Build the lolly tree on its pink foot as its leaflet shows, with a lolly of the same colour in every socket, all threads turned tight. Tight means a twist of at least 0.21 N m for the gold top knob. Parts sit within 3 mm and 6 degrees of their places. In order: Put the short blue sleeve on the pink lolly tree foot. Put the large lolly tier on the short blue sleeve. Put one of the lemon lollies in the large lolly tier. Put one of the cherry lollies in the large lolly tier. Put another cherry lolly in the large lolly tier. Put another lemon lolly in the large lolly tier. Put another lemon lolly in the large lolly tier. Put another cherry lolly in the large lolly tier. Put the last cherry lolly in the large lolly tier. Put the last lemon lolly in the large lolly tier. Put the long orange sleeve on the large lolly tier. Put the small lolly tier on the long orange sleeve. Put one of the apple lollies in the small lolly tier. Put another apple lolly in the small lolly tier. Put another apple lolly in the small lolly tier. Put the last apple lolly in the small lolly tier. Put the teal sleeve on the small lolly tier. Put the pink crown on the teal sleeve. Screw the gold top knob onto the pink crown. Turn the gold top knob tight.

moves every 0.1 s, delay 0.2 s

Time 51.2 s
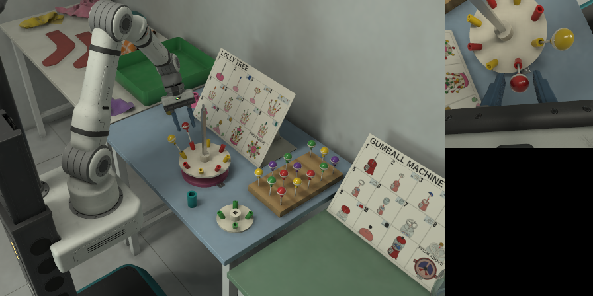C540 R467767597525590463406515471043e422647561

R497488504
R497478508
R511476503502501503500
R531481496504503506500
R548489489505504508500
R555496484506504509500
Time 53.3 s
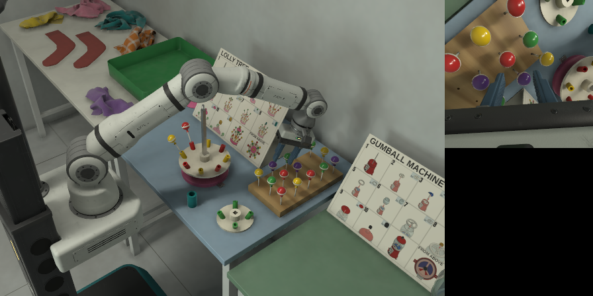C540 R548767549465594496407465492043e481679535

hold
R500500500
hold
R499501500
R496509500
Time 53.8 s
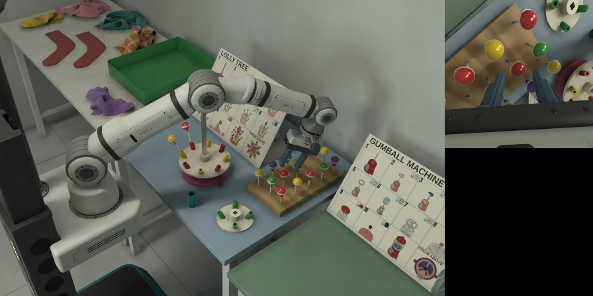C540 R552769546463593497408463491043e486686532

R493518499
R492522499
R492521499500501500479
R495513499
R498506499500500500500
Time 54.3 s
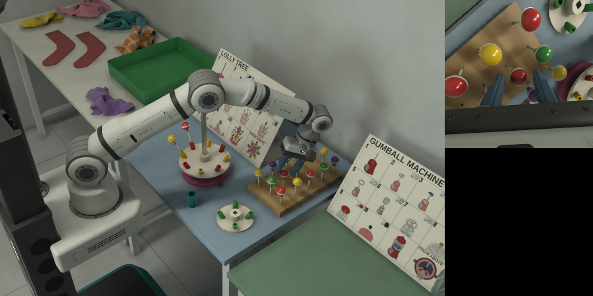C540 R549776546463593497408463492043e486686532

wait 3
R500501500500500500493
R500501500500500500504
hold
hold
R499489500
R499476500
R496462500500499499500
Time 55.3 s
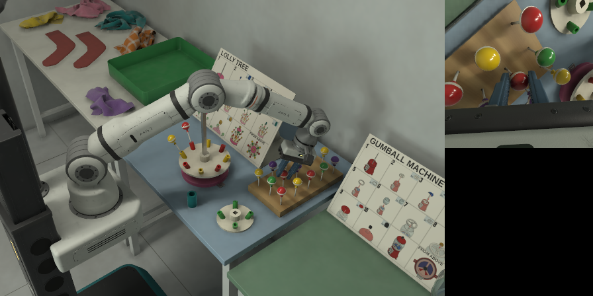C540 R548779545463593497407463492028e486686532

R492454500
R482452501501497498500
R470455502503495496500
R458464503503494495500
R449474504503493494500
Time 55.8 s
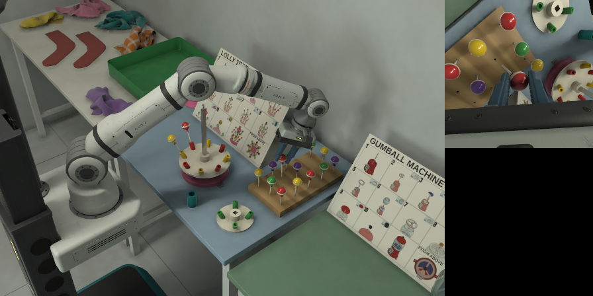C540 R544759546465594497407465490028e478673532

R444484504503492494500
R442490505503491494500
R442495505503491494500
R442497505503491494500
R441499504502492494500
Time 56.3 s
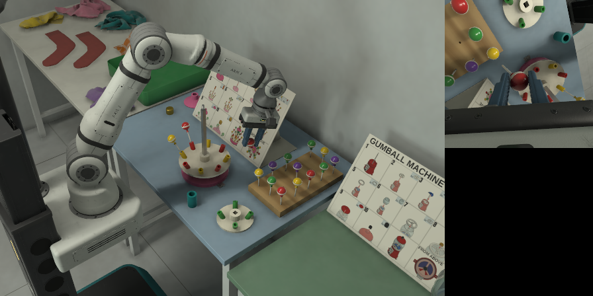C540 R517746548477597499406477475028e449648529

R441500505502492494500
R442501505502492494500
R442502505502491494500
R442505504502491494500
R444509504501492494500
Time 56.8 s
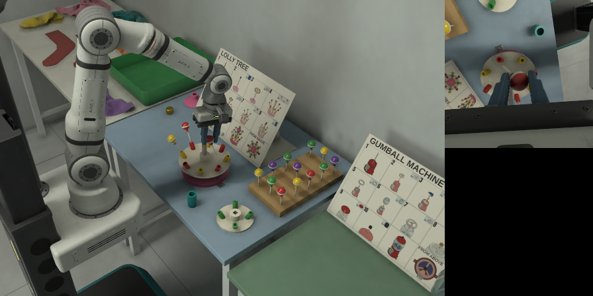C540 R485746552490599500409490459028e418636524

R454517506501493494500
R466524507501494496500
R485524507501496498500
R499520505
R504511503500500500500
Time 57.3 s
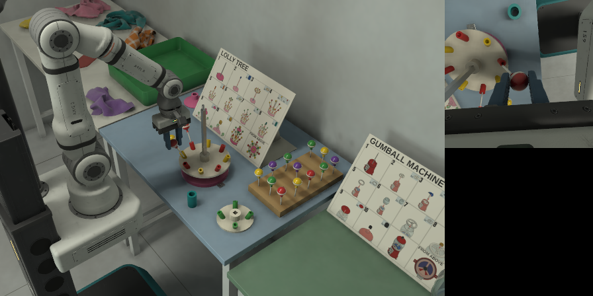C540 R458753555501600501416502446028e398634516

hold
R500499500
hold
hold
R501502502499500500500
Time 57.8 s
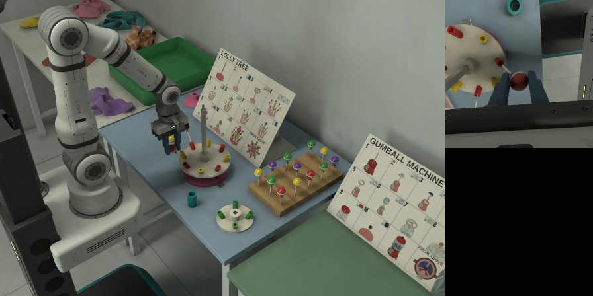C540 R458759556502600501416502445028e402634519

R502504503498501499500
R503506503
R503508502
R503510503
R504511503
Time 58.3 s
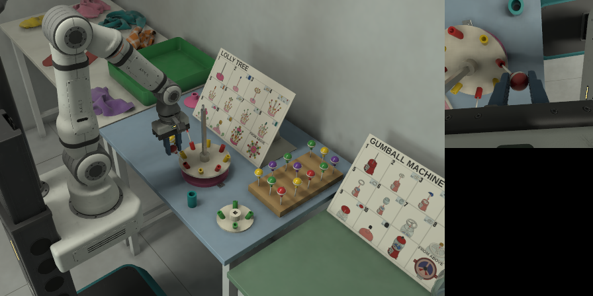C540 R459761557503600499416502446028e405634521

R504510503
R503508502
R502506502
R502504501
hold
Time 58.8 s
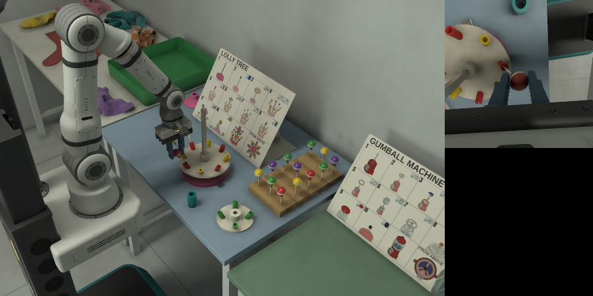C540 R461766559503600500416502446028e411635525

hold
hold
R500500500500500500515
hold
hold
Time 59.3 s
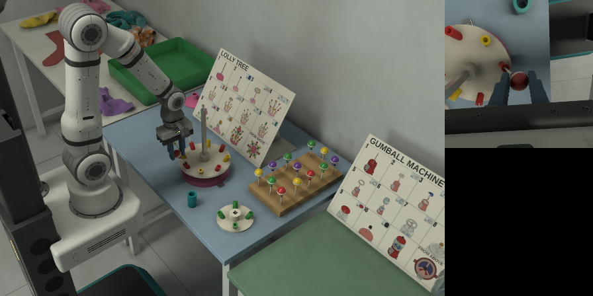C540 R461767559503600499416502446028e412635526

hold
hold
hold
R499489500
R501478499
R511473493500499500500
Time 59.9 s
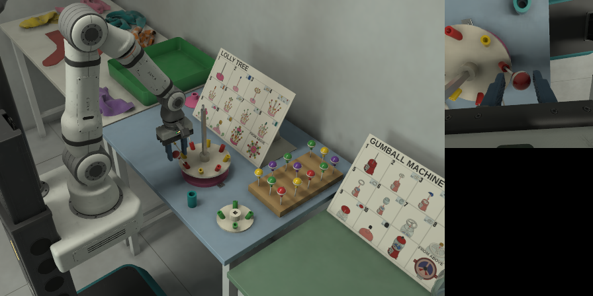C540 R461767559502600499416502446043e411635525

R525476487500498500500
R538486480500498500500
R546495475500497500500
R552502476500496500500
R555506481500496499500
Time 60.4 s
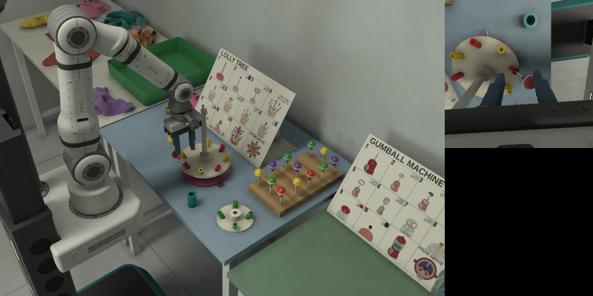C540 R471756553503600500417502444043e408634521

R556509488500496499500
R556512494501496499500
R557515500501496499500
R556517504500497499500
R550517507500497499500
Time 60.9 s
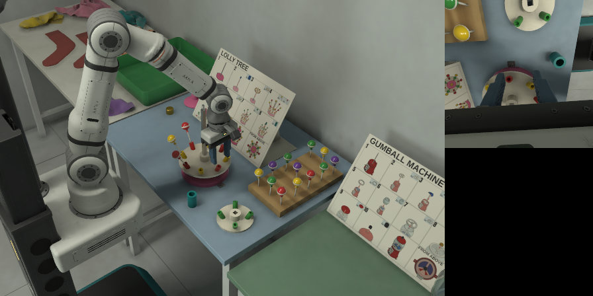C540 R500759544503600502422503438043e430639525

R544515508500497499500
R533511506501498499500
R522508504501499499500
R510504502500499499500
R503502501
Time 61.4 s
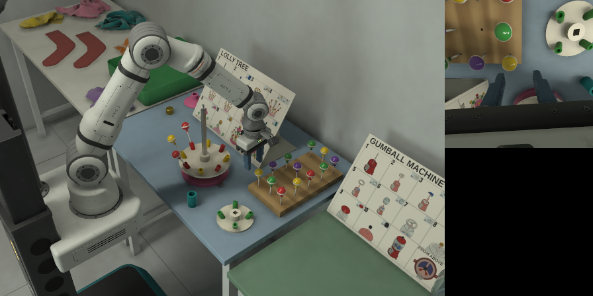C540 R525767547503600503425504434043e452650529

hold
hold
R500510501
R501520501
R502525501
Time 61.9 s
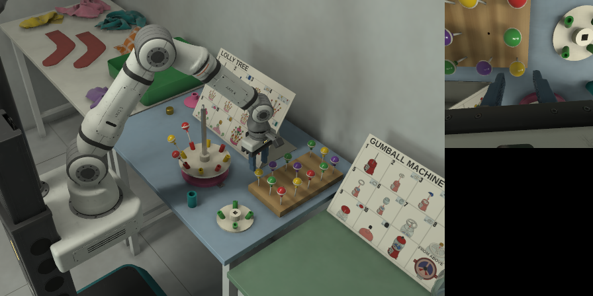C540 R528768547503600503426504433043e454651529

R502523500500500500479
R501515500
R500506500
hold
hold
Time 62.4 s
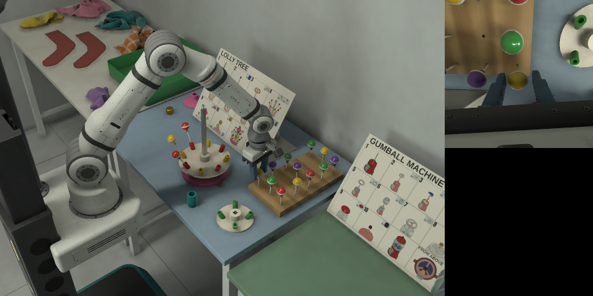C540 R529779547503600503426504433035e461656531

hold
R500500500500500500493
R500500500500500500504
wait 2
R499488499
R499475500
R498462504499500500500
R497456511498499500500
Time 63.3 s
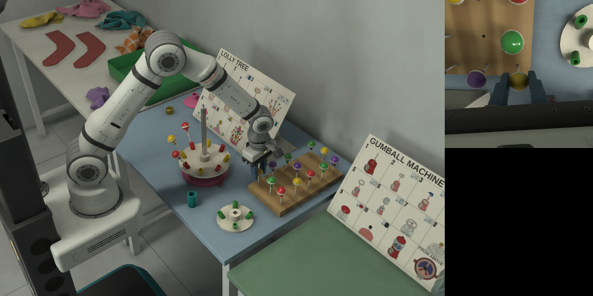C540 R529777547504600503426504433028e460655531

R493460525495498501500
R488469540493498502500
R486481551491497502500
R483489554490496503500
R478493553490497503500
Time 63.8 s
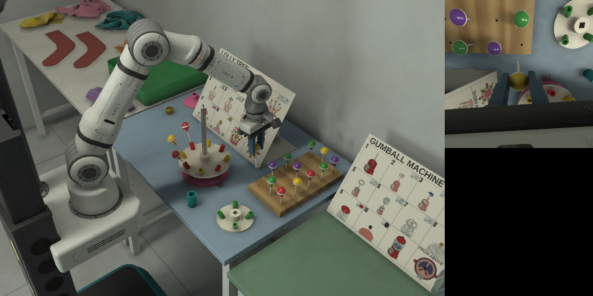C540 R525757558503600496427499432028e449649534

R474494551490497503500
R467494548490496503500
R462495545490496503500
R458496540491497503500
R456498535491497503500
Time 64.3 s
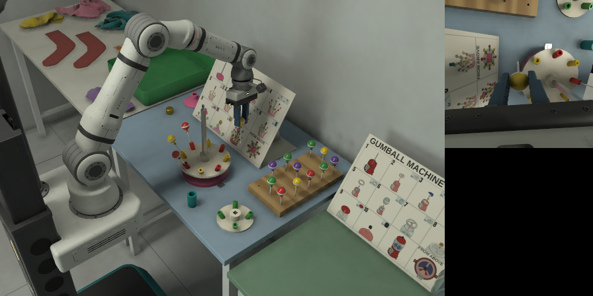C540 R512753587498597477432482429028e446653551

R458504528491497503500
R463509521492498503500
R477514509495499502500
R490516498
R497511495500500501500
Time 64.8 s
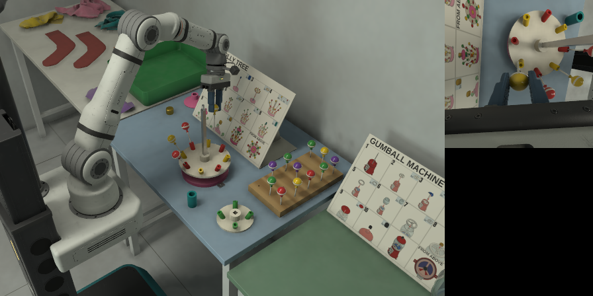C540 R490753605496592460438466430028e440656565

hold
hold
hold
R500502501498500500500
R499506502496500500500
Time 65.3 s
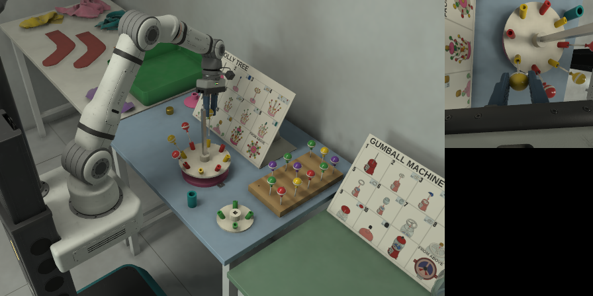C540 R487758604494591458438464430028e440657566

R499508501
R500508498
R499509495
R499511495
R499510495
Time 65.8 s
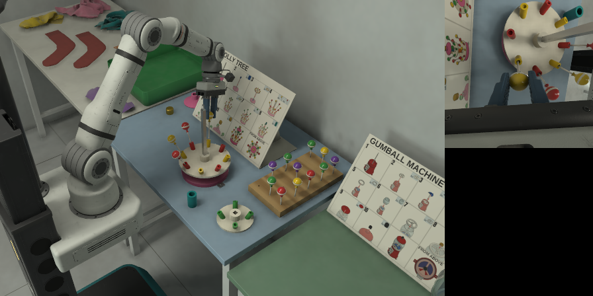C540 R487762603494589455438462431028e441659569

R499508496
R499506497
R500504498
hold
hold
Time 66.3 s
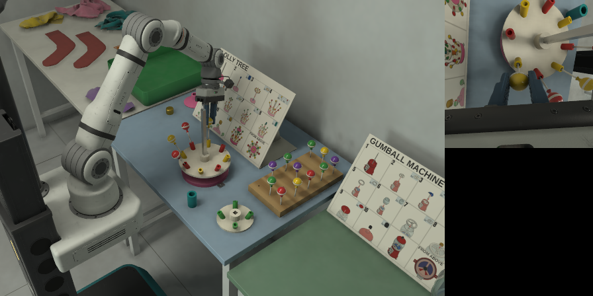C540 R487766602494589455438462431028e442660569

hold
R499500500
R499500500500500500515
hold
R500499500
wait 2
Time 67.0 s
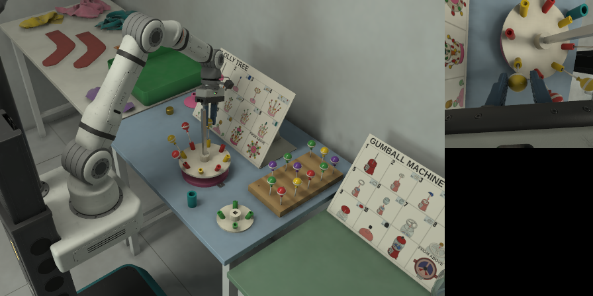C540 R487767602494589455438462431038e442660569

hold
R500490505
R503480508
R513478501501498501500
R525482488502497502500
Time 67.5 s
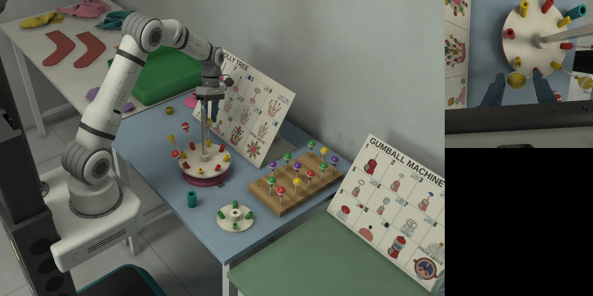C540 R487763603494589455438462431043e441660569

R536491474502496502500
R541499465503495502500
R542504460503495503500
R543504459503495503500
R543505460503495502500
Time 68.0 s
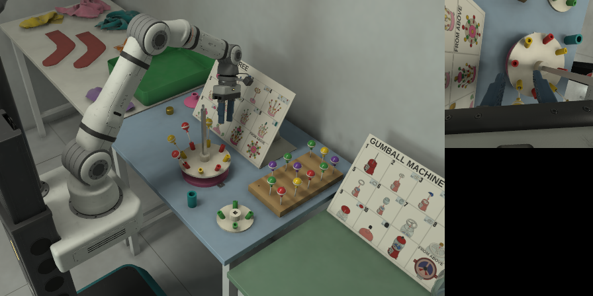C540 R503758591494591459445463426043e446658562

R542505461503495502500
R542504461502495502500
R543504460502495502500
R543505460503495502500
R543505460503494502500
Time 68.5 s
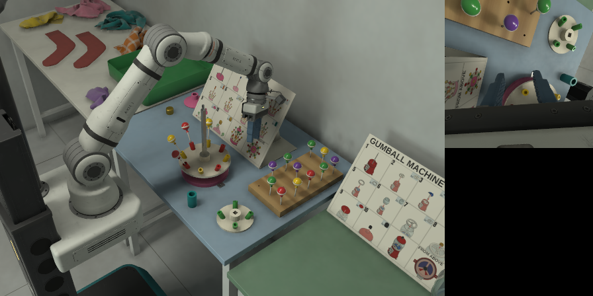C540 R529761567492593464455464418043e461662550

R543506461503494502500
R542508462503495502500
R538510464503495501500
R533510468502495501500
R525509477501497501500
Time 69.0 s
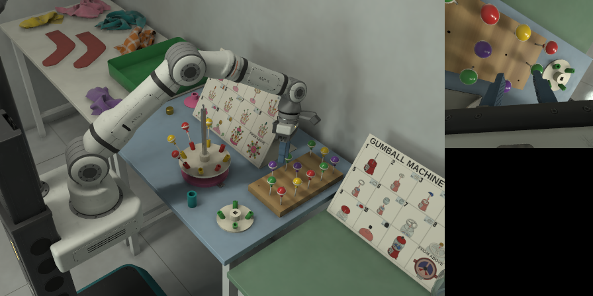C540 R552765545492595469465468412043e475672539

R516509486501498500500
R508505493
hold
hold
hold
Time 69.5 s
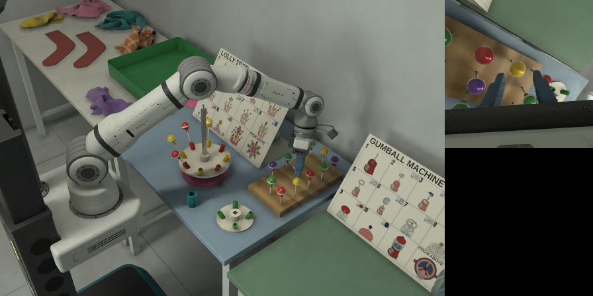C540 R559768538492595470468469410043e480678536

R499509498
R498520495
R498524493
R499521494500500500479
R499513496
R499506498
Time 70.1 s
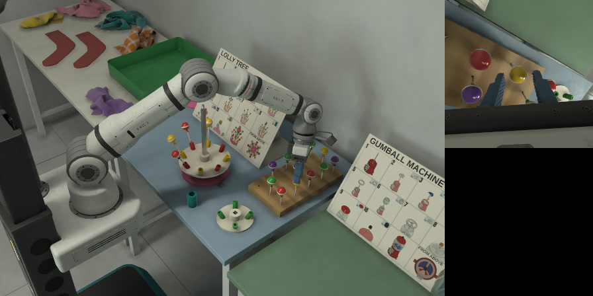C540 R559775536492595470468469410043e481679536

hold
R500500500
hold
hold
R500500500500500500493
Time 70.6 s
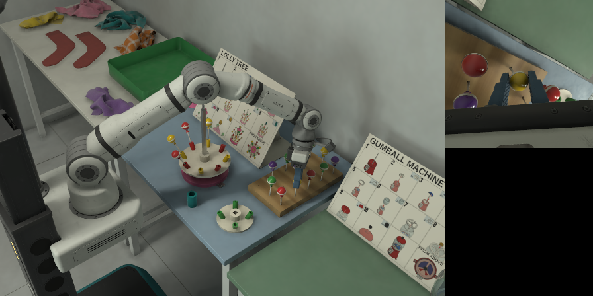C540 R559779535492595470468469410028e482681535

R500500500500500500504
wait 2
R500488500
R500475501
R498460501501500500500
R494453501501501500500
R483450501503502499500
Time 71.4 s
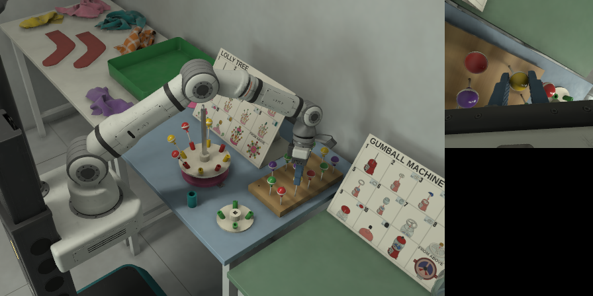C540 R559774535492595470468469410028e481678535

R470454502506502499500
R457464502508503499500
R447475503509504499500
R441485504509504499500
R439492503510504499500
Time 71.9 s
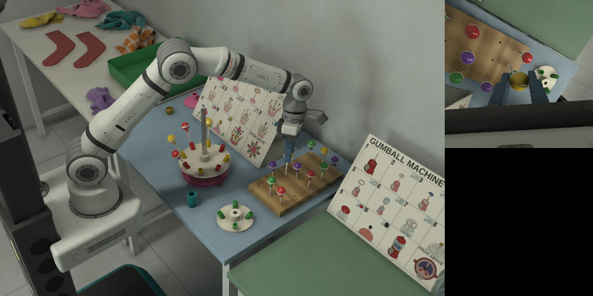C540 R547750536493597478465477409028e465660531

R439497503510504499500
R439499503510504499500
R438500504509504499500
R438502503509504500500
R439506503510504500500
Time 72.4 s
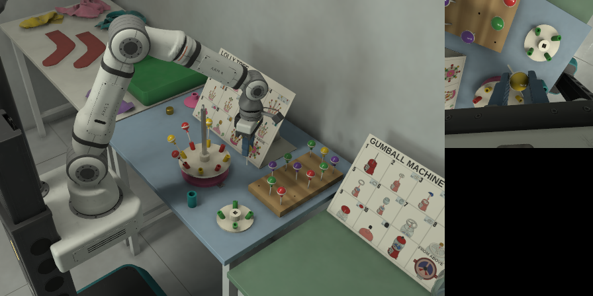C540 R514746539496600496458495409028e437641524

R441510503510504500500
R450517506508503500500
R463524508506502500500
R481525509
R495520508502501500500
